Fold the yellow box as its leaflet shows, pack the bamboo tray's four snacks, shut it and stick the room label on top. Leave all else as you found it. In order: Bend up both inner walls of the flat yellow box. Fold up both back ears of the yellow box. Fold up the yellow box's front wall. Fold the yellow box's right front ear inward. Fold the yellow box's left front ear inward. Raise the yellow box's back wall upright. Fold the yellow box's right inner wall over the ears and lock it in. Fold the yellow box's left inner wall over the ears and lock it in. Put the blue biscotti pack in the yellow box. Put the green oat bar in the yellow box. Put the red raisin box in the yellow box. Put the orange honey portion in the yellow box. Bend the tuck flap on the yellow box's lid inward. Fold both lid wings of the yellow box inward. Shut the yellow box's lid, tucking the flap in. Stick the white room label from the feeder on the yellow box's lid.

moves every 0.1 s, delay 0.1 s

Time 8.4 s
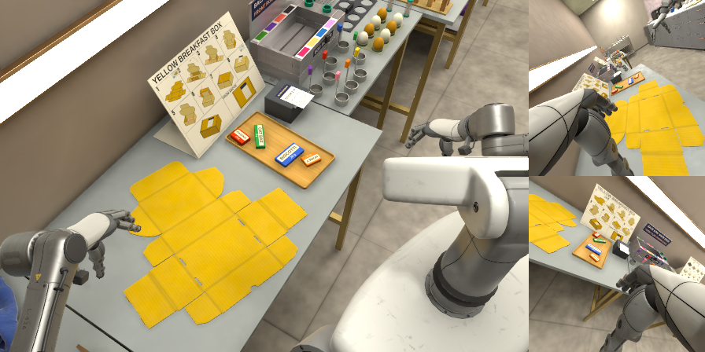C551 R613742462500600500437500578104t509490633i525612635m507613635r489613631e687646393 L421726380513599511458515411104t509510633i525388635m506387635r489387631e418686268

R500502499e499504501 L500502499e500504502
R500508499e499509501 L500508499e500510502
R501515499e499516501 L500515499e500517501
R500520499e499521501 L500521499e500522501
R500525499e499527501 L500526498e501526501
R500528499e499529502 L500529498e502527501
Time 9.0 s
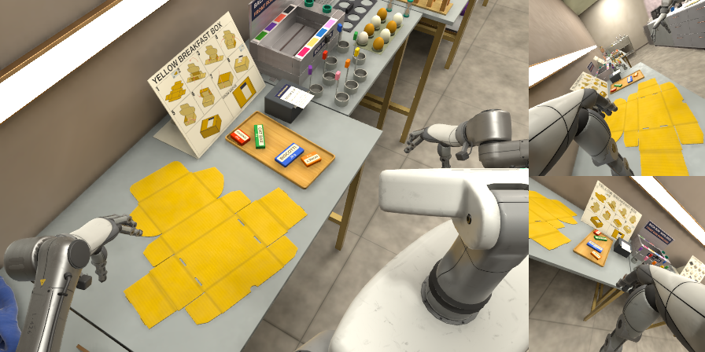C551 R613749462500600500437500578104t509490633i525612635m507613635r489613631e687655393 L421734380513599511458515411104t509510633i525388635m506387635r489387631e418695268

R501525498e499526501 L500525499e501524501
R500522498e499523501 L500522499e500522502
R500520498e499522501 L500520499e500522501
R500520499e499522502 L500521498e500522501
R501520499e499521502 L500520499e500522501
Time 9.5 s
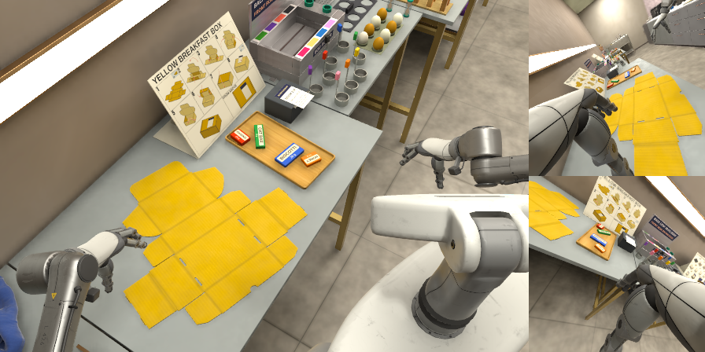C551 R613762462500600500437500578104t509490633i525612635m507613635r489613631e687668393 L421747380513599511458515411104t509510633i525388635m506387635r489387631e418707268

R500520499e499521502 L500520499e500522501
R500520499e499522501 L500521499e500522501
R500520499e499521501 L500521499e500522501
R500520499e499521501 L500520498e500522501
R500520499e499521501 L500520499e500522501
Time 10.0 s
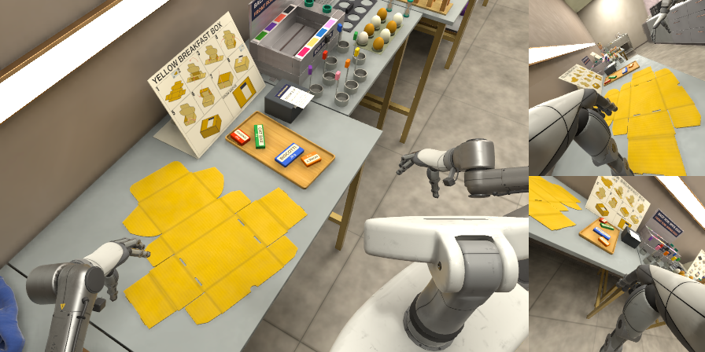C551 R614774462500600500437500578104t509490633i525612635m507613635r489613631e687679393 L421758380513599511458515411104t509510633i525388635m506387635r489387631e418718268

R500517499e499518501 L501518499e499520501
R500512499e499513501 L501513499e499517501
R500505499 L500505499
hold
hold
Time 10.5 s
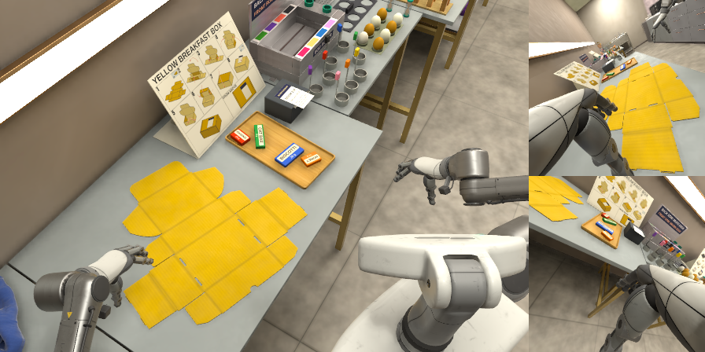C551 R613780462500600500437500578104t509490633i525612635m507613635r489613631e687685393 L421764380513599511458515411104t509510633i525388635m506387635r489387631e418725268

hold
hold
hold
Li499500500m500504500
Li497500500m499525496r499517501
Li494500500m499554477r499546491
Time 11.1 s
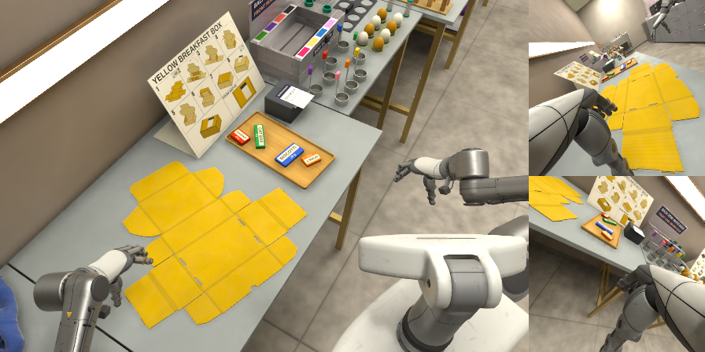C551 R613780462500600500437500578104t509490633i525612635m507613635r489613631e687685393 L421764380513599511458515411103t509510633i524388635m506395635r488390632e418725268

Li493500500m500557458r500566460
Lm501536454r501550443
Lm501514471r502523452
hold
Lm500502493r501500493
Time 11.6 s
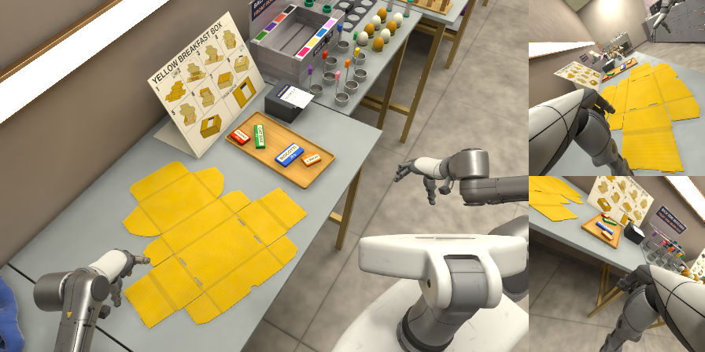C551 R613780462500600500437500578104t509490633i525612635m507613635r489613631e687685393 L421764380513599511458515411073t509510633i517389635m506452585r489457574e418725268

hold
Ri499500500m500496500
Ri497500500m499475496r499483501
Ri494500500m499446477r499454491
Ri493500499m500443458r500434460
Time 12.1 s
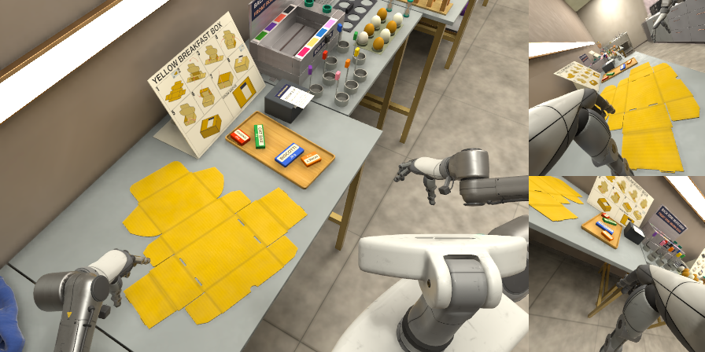C551 R613780462500600500437500578086t509490633i521612635m506572623r488580628e687685393 L421764380513599511458515411073t509510633i517389635m506453580r490457572e418725268

Rm501464454r501449443
Rm501486471r502478451
Rr501497476
Rm500498493
Rr500500498
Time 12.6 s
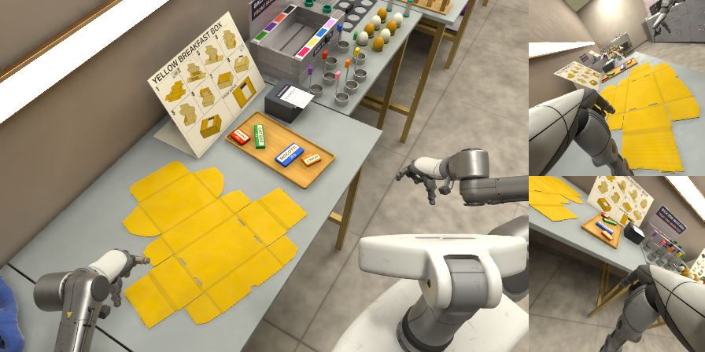C551 R613780462500600500437500578074t509490633i517612634m506547584r489543572e687685393 L421764380513599511458515411073t509510633i517389635m506453580r490457572e418725268

hold
hold
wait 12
R481498497500492501500t501505501i499491502 L501502499500501500500t501495501i499503501
R461498495500485502500t501509501i499488502 L502504499501502500500t501491501i499507501
R451497495500481503500t502511500i500486501 L502506500501503500500t502489500i500510500
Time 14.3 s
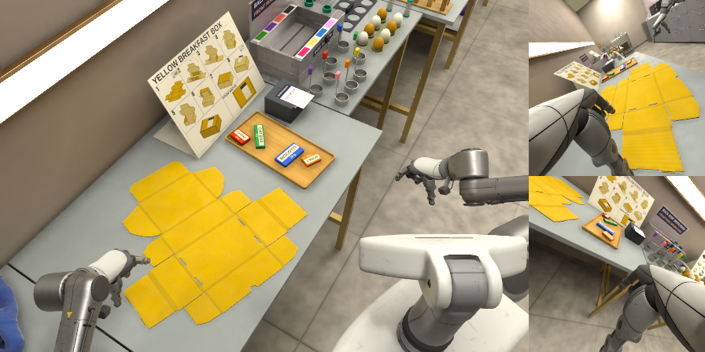C551 R609780461499600500431500573068t509493634i516608635m507547580r489543571e684684398 L421765380513599511457515411069t509507634i516391635m506453580r490457572e418725268

R450497495500481503500t502510500i500488499 L503506501501503500500t502490500i500508500
R451496495500481503500t502509499i500490495 L504506500500503500500t502490499i500505498
R452496495500481503500t502510496i500491492 L504505500500503500500t502490496i500505499
R452496495500481503500t502511492i500491490 L503505500501504500500t503490492i500507496
R451497495500481504500t503510490i500496495 L502505500501504500500t503490490i500509493
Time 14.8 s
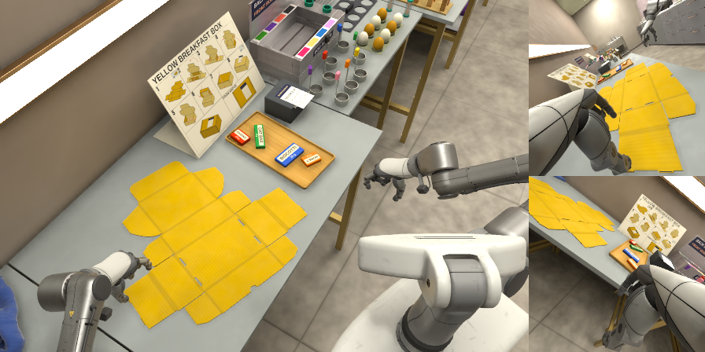C551 R583780459496600499411497546041t512510632i516588629m507547580r489543571e673684415 L423768381514598511452516414045t512490632i516404635m506453580r490457572e419727270

R451497495500481504500t502509492i500495496 L502506500501503500500t502491492i500510490
R452497495500481503500t501503496i500496498 L503505500500503501500t501497496i500510491
R451496495500481503500t500501498e471519527 L504506500500503501500t500499498i500504495
R451496495500481503500t500500499e470524525 L503505500501503500500i500503498
R451496495500481503500t500502500 L503506500501503500500t500499500
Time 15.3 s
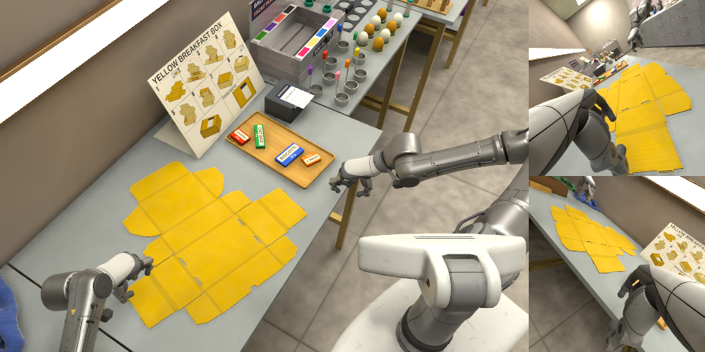C551 R555779457490599496401491511029t514518622i517581623m507547580r489543571e659693428 L424772381514598511446517417030t514482622i516418623m506453580r490457572e419729271

R451496495500481503500t499499503i500498500 L503505500501503500500t500498500
R451497495500481503500t500504502i501495499m500500498r500500499 L503506500500503500500t500499502i501503500r500500499
R452497495500481503500t500499500i500500499m500501500r500500501 L503505500500503500500t500495501i501507499m500500498r500500497
R452497496501481503500t500503498i500498499m500500499r500500499 L503505500501503500500t500501500i500501500m500499500r499500500
R452497496501481503500t500500498i499503501m500500501r500500501 L503505500501503501500t500499499i499498500m500500501
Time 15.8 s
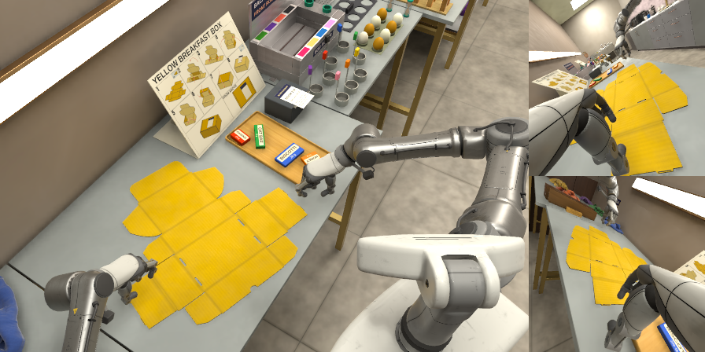C551 R532778454488599492403486480026t515520623i517578623m507547579r489543571e639706439 L425775382514598511442517420024t515479623i517423623m506453579r490457570e420731273

R451497495500481503500 L503505500501503501500t500501499r500500501
R455497495500483502500 L503505500500503500500
R471498497500489501500i500501500
L501500499
hold
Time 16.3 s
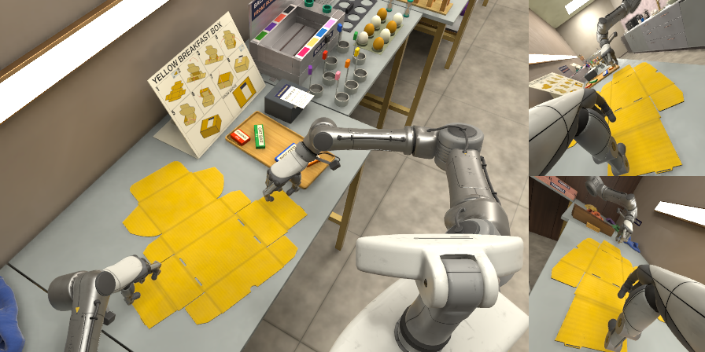C551 R512777453487599488413483454027t515521622i517580624m507547580r489543572e619714444 L426778382514598511439517423027t515479622i517420623m506453581r489457571e421732274

hold
hold
hold
L500500500
hold
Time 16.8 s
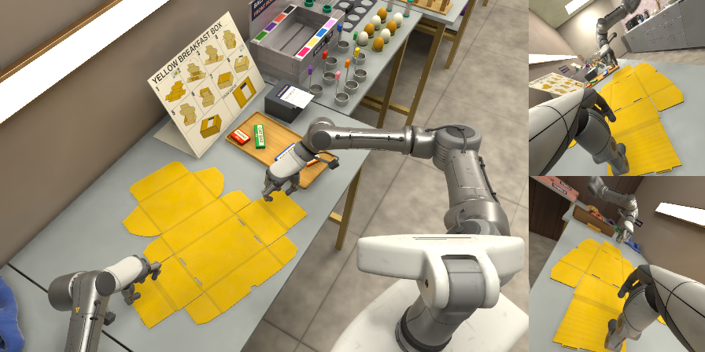C551 R512777453487598489412483455027t515520622i517581624m507547580r489543572e620714444 L426778382514598511439517423027t515479622i517420623m506453581r490457571e421732274

L501499500
hold
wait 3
Re499517494
Re498531489
Re497536486
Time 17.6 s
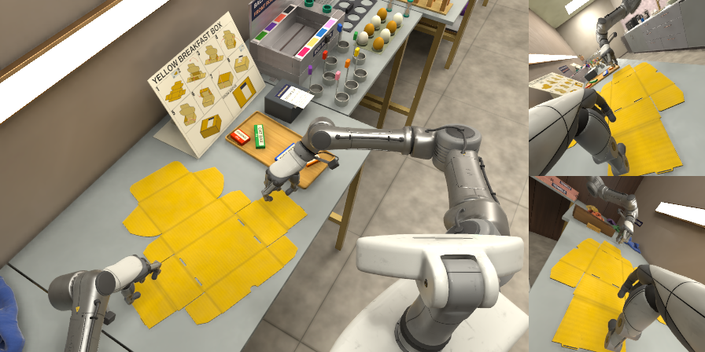C551 R512777453487598489413483455027t515520622i517581624m507547580r489543572e620720441 L426778383514598511439517423027t515479622i517420623m506453581r490457571e421732274

Re494535486
Re493532487
hold
hold
hold
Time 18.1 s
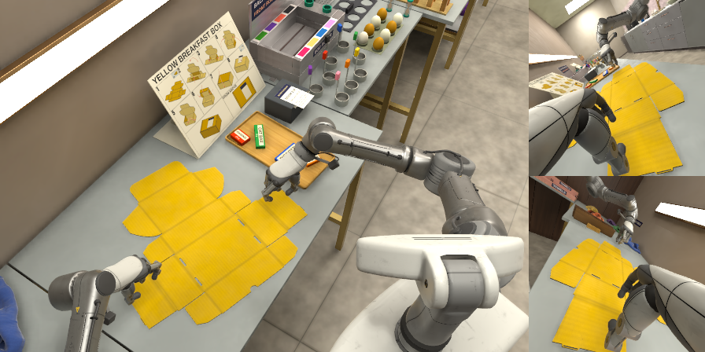C551 R512777453487598489412483455027t515520622i517581624m507547580r489543572e619732437 L426778383514598511439517423027t515479622i517420623m506453581r490457571e421732274

hold
R502510499 L501510498
R503521499501501501500 L502521498
R502525499 L502525498
R501521499 L501521499
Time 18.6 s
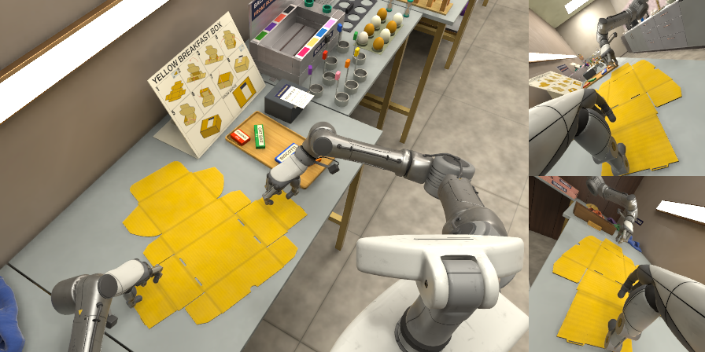C551 R513784453486598489412483455027t515520622i517581624m507547580r489543572e619735435 L427784382514598511439517423027t515479622i517420623m506453581r490457571e422735275

R501516499 L501517499
R501512499 L501513499
R500508499 L501509499
R500508499t500500501 L501509499
R500508499 L501509500
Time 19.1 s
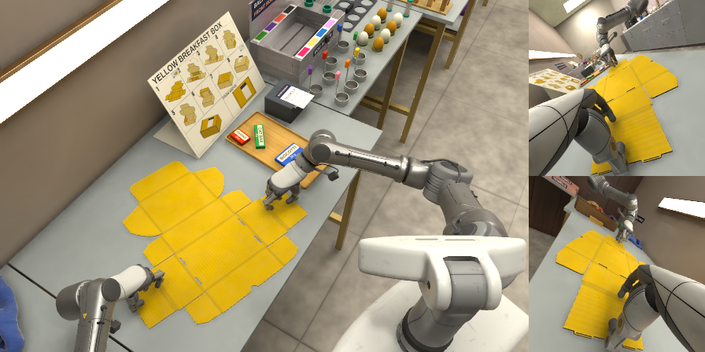C551 R513789453486599490412483455026t515521620i517581624m507547580r489543572e618737434 L426789382513599511439517423025t515478620i517420623m506453581r490457571e423737276

Rt500499503 Lt499502503
L502509500501500499500
Lt499503503
Rt499498504 Lt499503504 B499499500
Rt499497504 B491496500
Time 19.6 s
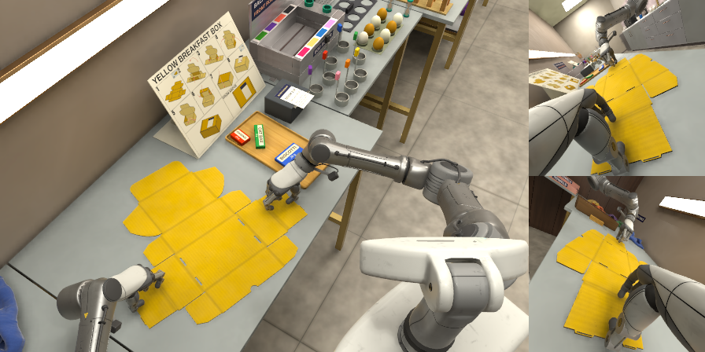C551 R513789453487599491412484455025t515522621i517581624m506547580r489543572e618737434 L426789382512599510439516423025t515478620i517420623m506453581r490457571e423737276

Lt499504504 B479490501
Rt499495504 Lt499504505 B469486502
B468485503
Rt499494504 L506509498t499504505 B478490502
Rt499493504
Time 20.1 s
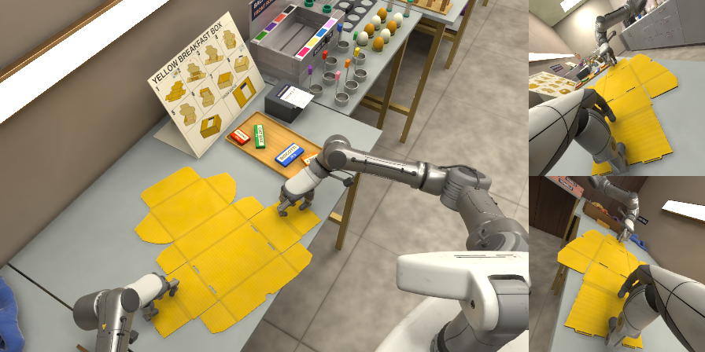C551 R526789446486599491413483454024t515524622i517581624m507547580r489543572e629737428 L440788374512599511439516422026t515479622i517420623m506453581r490457571e436737269

R495509501 Lt499504504
Rt498492504
hold
Rt499494503
Lt498508504
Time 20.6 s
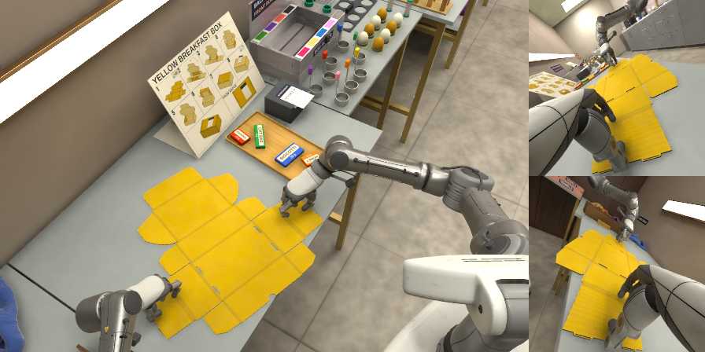C551 R524788446487599491412484455026t515521622i517581624m507547580r489543572e629737428 L438789375513599511439516422024t515476622i517420623m506453581r490457571e436737269

hold
hold
R500498501500500500500 L499498500500500500500t498509503
R501495502t499494504 L498495500
R507493507499500501500 L493493495501500499500
R515493510498499502500t499496501 L490494488
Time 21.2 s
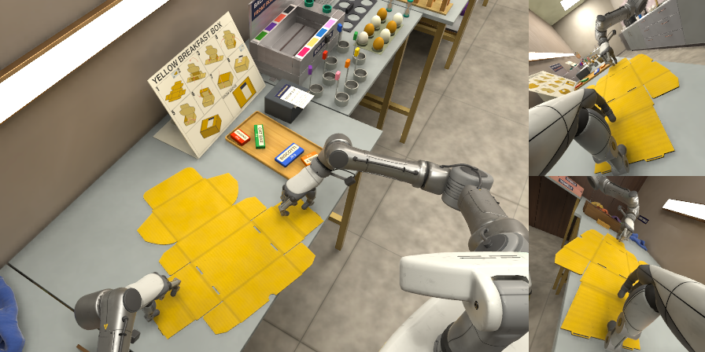C551 R525787448488599490412485455030t514517625i517581624m506547580r489543572e630735429 L437787375513599510439515422031t514483625i517420623m506453581r490457571e435736268

R518498512 L488498485t500501499
R515506510t501504497 L489505487t501495498
R508510506t501505497 L493509493
R501510501 L498510499t501496498
R497506497t500502499 L503507502
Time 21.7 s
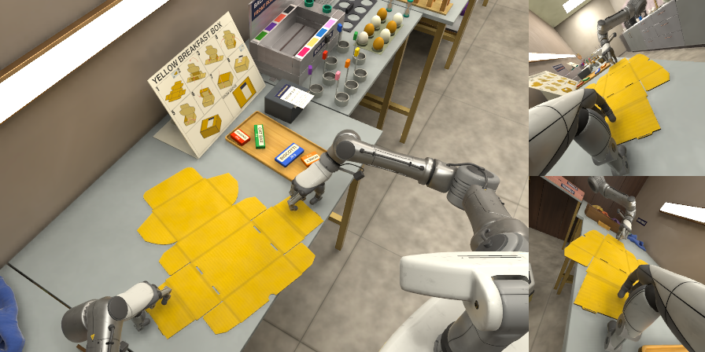C551 R530789453486598489413483454027t515520622i517581624m507547580r489543572e632735428 L432789370513599511439517422028t515480622i517420623m506453581r490457571e435735265

R495504494 L506505503t500499500
R494503493t500501501 L507503505t500499501
R493503494 L508503506
R495501495 L506501504t500499502
R497499497 L504499502501500499500
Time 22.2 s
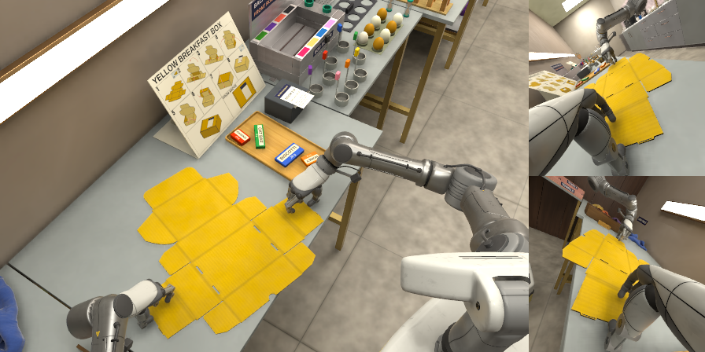C551 R528789450487599489413484454029t514518621i517581624m507547580r489543572e631736428 L435789372513599510439516422029t514482621i517420623m506453581r490457571e436736267

R498494498498501502500t500503502 L503495501502499498500
R499488499497502504500t501504501 L502489501503498496500t501495501
R498482498495502505500t501506500 L503482502505498494500t501493500
R496477495494502507500t501507499 L505477502506498492500
R493476493493503508500t502509499 L508476504507497491500t502491499
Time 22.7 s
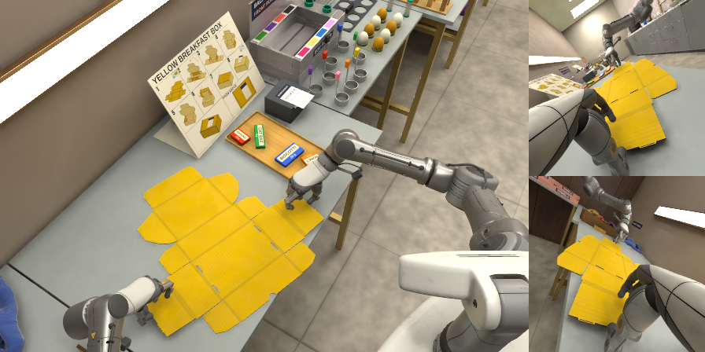C551 R527783450481597484413476458033t514515623i517581624m507547580r489543572e633735428 L435783373520597516443525422032t514485624i517420623m506453581r490457571e436736264

R490477491491503509500t502511499 L510477507507497490500t502489498
R488480490490503509500t502513499 L513480510507497489500t502487498
R486483488490503510500t503516498 L515483512507497488500t503485498
R484487487490503510500t503518498 L516488513507497488500t503483498
R483493486490503510500t503519498 L517493513508498488500t503483499
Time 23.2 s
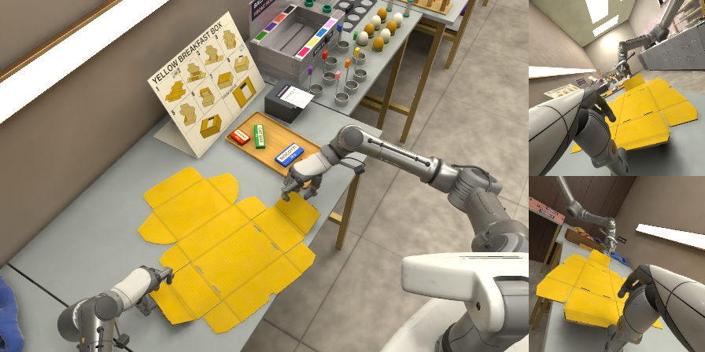C551 R522771446466590472416458467027t515520621i517581624m507547580r489543572e633737427 L440771378534590528453542423026t515479620i517420623m506453581r490457571e437738264

R484498488490503509500t502512500 L515498513507498489500t502489500
R489498492492502508500 L510498509506498491500t500497502
R502495501495501505500t499497503 L499495499504498494500t499503503
R515492510t499494503e507495501 L487492487t499506503e498496492
R524491517t499493502e510491503 L479491480t499508503e495491490
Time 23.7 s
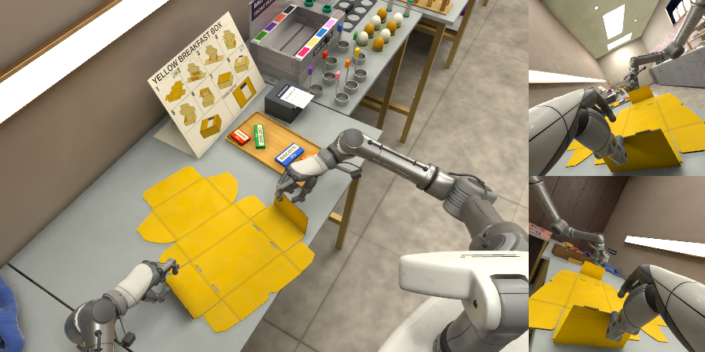C551 R520768445457582463420446475018t516530622i517581624m507547580r489543572e633741424 L442769379544582536461554425017t516470622i517420623m506453581r490457571e439742263

R523493520501500500500t499492501e506491504 L476493482t499508501e495491495
R504497521504499497500t499493500e488489510 L478497500498502504500t499507500
R481500521507498493500 L483500522495503508500
R462505516508497491500 L492505539493503510500
R455509509509497491500 L499510545492503511500
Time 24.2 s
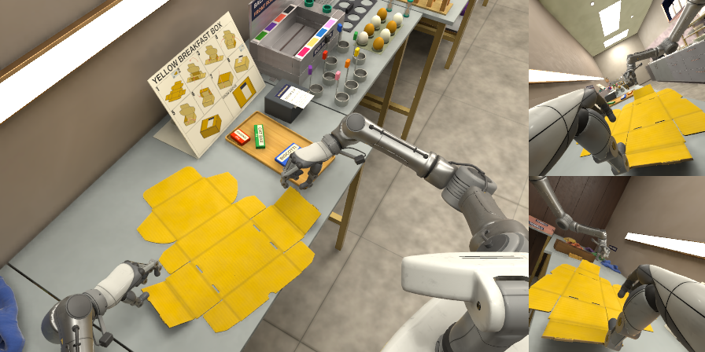C551 R518768456464588468417454469026t515521622i517581624m507547580r489543572e625735430 L432768383538587530454546424026t515479622i517420623m506453581r490457571e436736272

R454510504510497491500 L504511546493503512500
R456511502510497491500 L507511544493503512500
R464516500510497492500 L507515536494503511500
R473521498510497492500 L506521526494502511500
R482526497509498492500 L507526517494502511500
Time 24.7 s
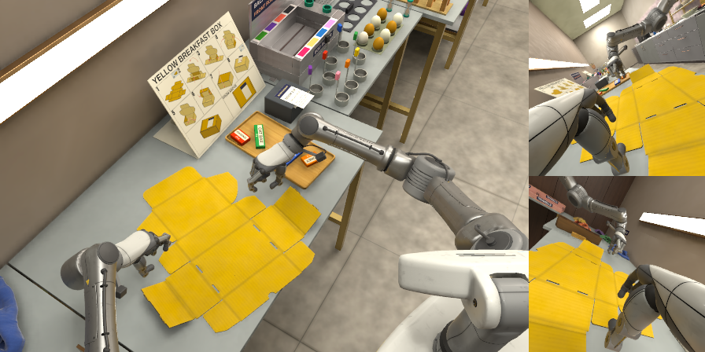C551 R498777458480596481413473458026t515521622i517581624m507547580r489543572e602732433 L433777403522596517443527422027t515479622i517420623m506453581r490457571e437732296

R488526496509498493500 L507527510494502510500
R495518496506499495500 L504517505497502507500
R498506497 L502506501
R501500499501500500500 L501499499500500501500
R501499499
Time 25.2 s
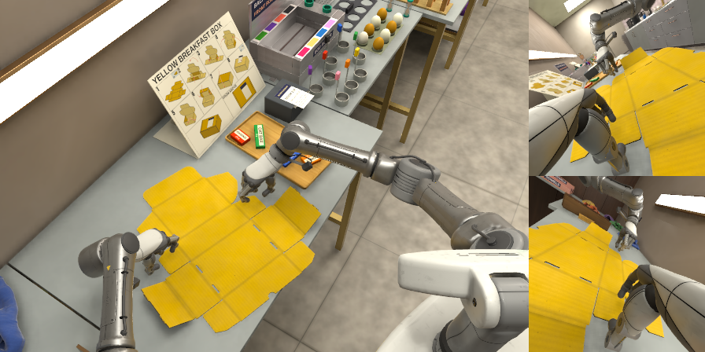C551 R495785457487599489413483454026t515521622i517581624m507547580r489543572e597732432 L434785406514598511439517423027t515479622i517420623m506453581r490457571e439733301

hold
hold
hold
R501498498 L501499498
hold
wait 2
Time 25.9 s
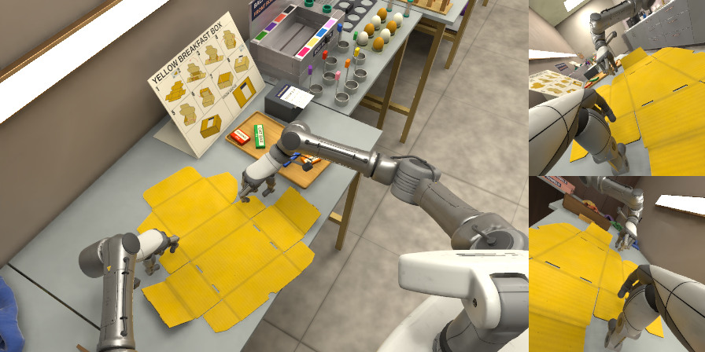C551 R495785457487599489413483454026t515521622i517581624m507547580r489543572e597733432 L434785406513598511439517422027t515479622i517420623m506453581r490457571e438733300

R499506501 L501506502
R497513502 L501513504500499500500
R496514501500499500500 L502514504
R496509498 L503510503
R497504495500500500500 L505504502
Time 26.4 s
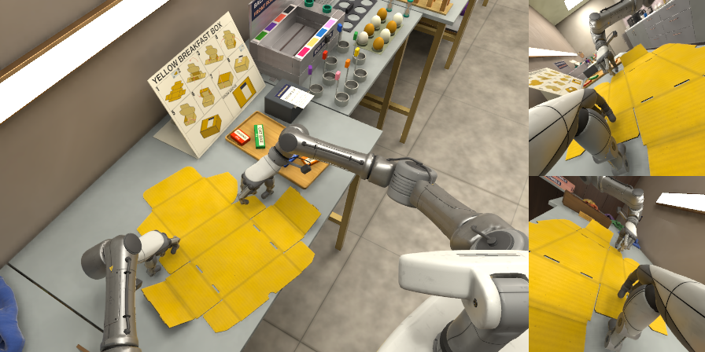C551 R494789458487598489413483453026t515521622i517581624m506547580r489543572e593734431 L434789407514598511440517422026t515479622i517420623m506453581r490457571e440734303

R496503494 L506503503
R495503494t500499501 L507503504
R495502495 L507503504
R496501495 L506501503
R498499496 L504499501t500498502
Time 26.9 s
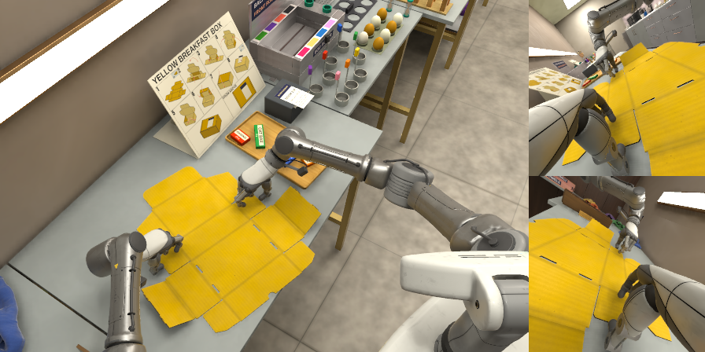C551 R492789456487599489413484454029t514518621i517581624m507547580r489543572e592734430 L436789409513599511440516422029t514482621i517420623m506453581r490457571e441735304

R499495498498501502500 L503495500502499498500
R500490499497502504500t501505501 L502491500503498496500t501495501
R499484498495502506500e504498502 L503485501505498494500t501494500
R497480495494502507500t501507500 L505479502506498492500t501493499e498498498
R494478494492503508500t501508499 L507478504507498491500t502492499
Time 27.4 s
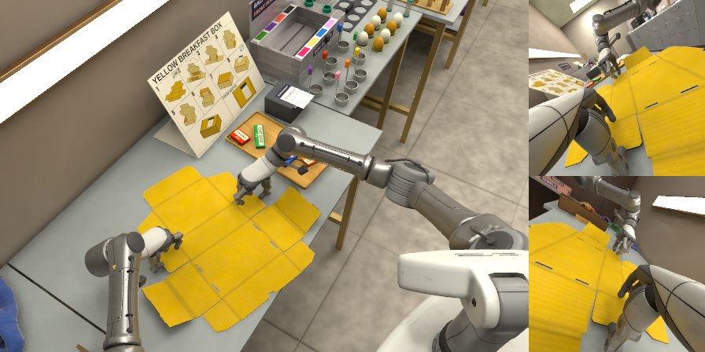C551 R491785456482597485413477457032t514515624i517581624m507547580r489543572e595733431 L437785410518597515443523421032t514484624i517420623m506453581r490457571e440735302

R492479492491503509500t502511499 L509478507507497490500t502490498
R490481491491503509500t502513498 L512482508507497489500t502488498
R488484489491503509500t503515498 L514484510508497489500t503485498
R486490487491503509500t503517498 L516490512507498489500t503483499
R485496486491502509500t503515499 L517496513506498490500t503485500
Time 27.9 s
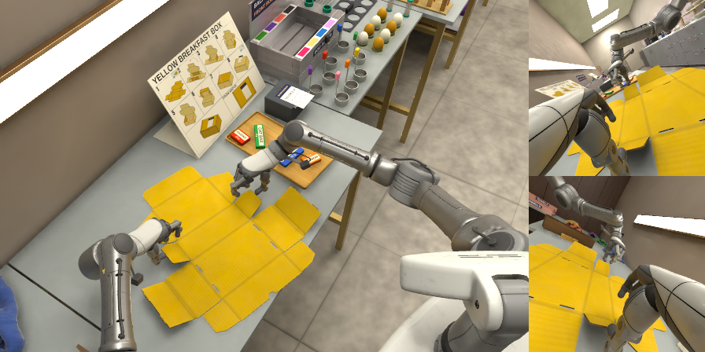C551 R486773452467590472416458466024t515524620i517581624m507547580r489543572e595735430 L441773414534590528452542423024t516476620i517420623m506453581r490457571e441736301

R484502487493502507500t501507501 L516502513505498492500
R484503488495502505500t500499502 L515503513504498494500t500501503
R485504487496501503500t499494503 L516504512503499496500t499507504
R486504486497501503500t499494502 L517503511503499497500t499507502
R488506486t499493502 L515506509502499498500t499507501
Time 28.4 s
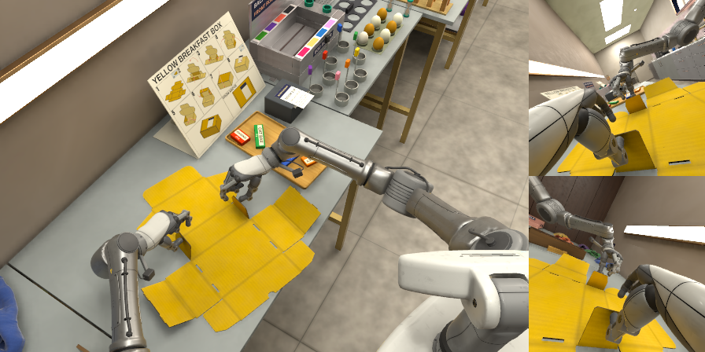C551 R478774446460584465418449472019t516529621i517581624m507547580r489543572e591740426 L448774421541585534459550424019t516471622i517420623m506453581r490457571e445741304

R489510487499501502500t499493501 L514509509502499498500t499507501
R490512490498501502500t499494501 L511512508502499498500t499506500
R492514492498500502500 L510514507502500498500t499505500
R495511495498500502500t500497500 L506512504501500498500
R498508496499501502500 L504509502501499498500
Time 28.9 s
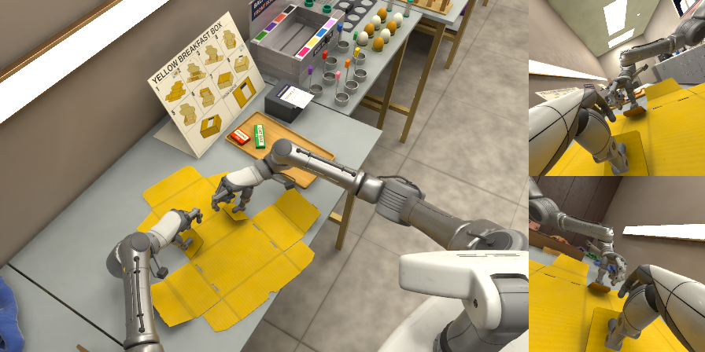C551 R473780441457582463420446474027t515521623i517581624m506547580r489543572e586744422 L454780425544582537461554426027t515480622i517420623m506453581r490457571e450745309

R500505498t500498500 L502506500501499499500
R500503499 L502503499
R500501499 L501501499
Rt500499500
R501500499
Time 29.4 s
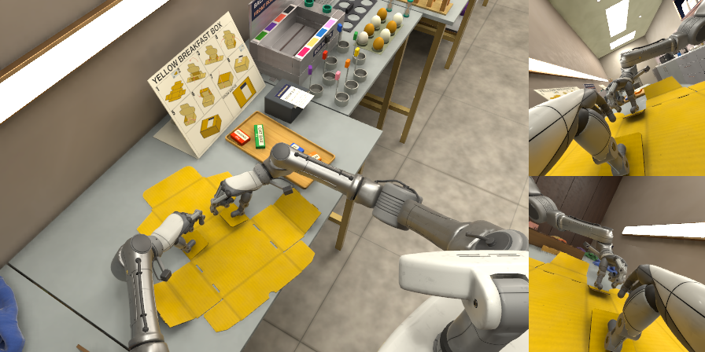C551 R472782440455581463420445475028t515520623i517581624m507547580r489543572e586745421 L455783426545581538463555426028t515480622i517420623m506453581r490457571e451746309

Lt500500501
R501498499 L501497499t500499500
R502490500 L500490498
R503481501 L499481498
R502471500t500500499e504489510 L499471498e489489498
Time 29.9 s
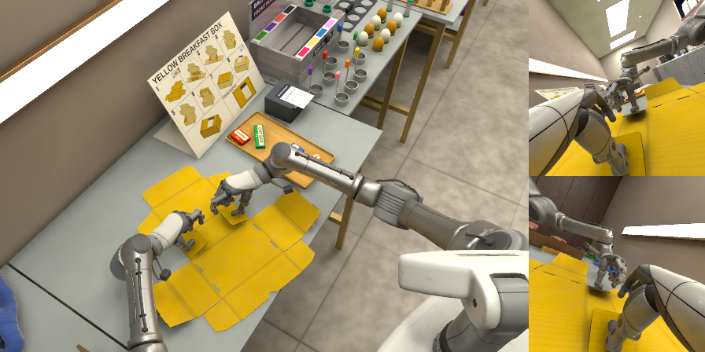C551 R473779441455581463420445475028t515519622i517581624m507547580r489543572e588744422 L455779425545581538463555426027t515480622i517420623m506453581r490457571e450745308

R503466499500501500500 L501466497
R510469493501508499500t500501500 L507471494497500504500
R520477485502515497500 L515480491493499507500
R528488475503518497500 L519490490492499508500
R530496468503518497500t500501500 L520499492493499508500
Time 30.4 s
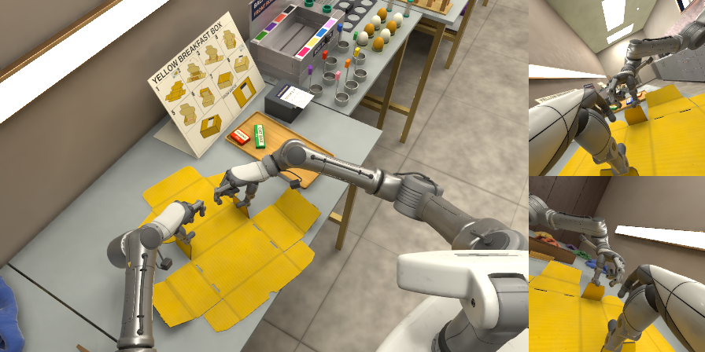C551 R481767435453585475414449490028t515520622i517581624m506547580r489543572e606743426 L460768422536588531459545421027t515480622i517420623m506453581r490457571e443739302

R530503463502518497500e543529476 L518507494494500508500
R530504462502519497500e532544459 L517510495493500508500
R530505463503519497500e523552446 L517511495493499508500
R531505464503520497500e515550440 L517511495493499508500
R531506465503520496500e510545437 L516512495493499508500
